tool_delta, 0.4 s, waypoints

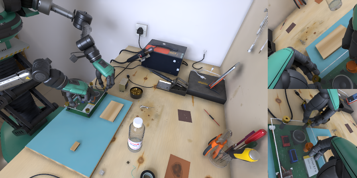R -194 497 492, 1 100 0, 89 -1 46, 50, tips 15 14 124, 24 79 126, 6 80 125, -10 40 66, -21 39 59. L -104 496 599, 0 100 -1, -90 0 44, 10, tips 15 -32 125, 24 -58 126, 6 -55 125, -10 -40 66, -21 -39 60. Base. Camera 558, 5 64 77, 100 -7 0

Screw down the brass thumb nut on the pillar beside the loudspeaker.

R500498508501500500502t500499501i500501500m500500500r500500500l500500500 L500499500499500544490t502479493i497512496m499510495r500500496l501499496 B500500500
